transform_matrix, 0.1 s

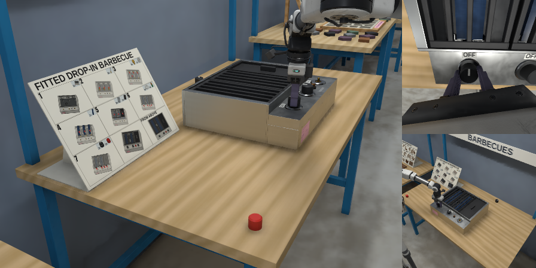R 626 -22 125, 1 0 -100, 23 -97 0, 36. Base. Camera 312 1115 543, 45 -79 -42, -87 -49 -2
matrix: 0.973 0.230 0.011 0.626 0.230 -0.973 0.002 -0.022 0.011 0.001 -1.000 0.125; gripper: 0.036
base: 0.000 0.000 0.000

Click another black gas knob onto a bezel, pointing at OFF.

matrix: 0.973 0.231 0.011 0.626 0.231 -0.973 0.000 -0.022 0.010 0.003 -1.000 0.114; gripper: 0.027
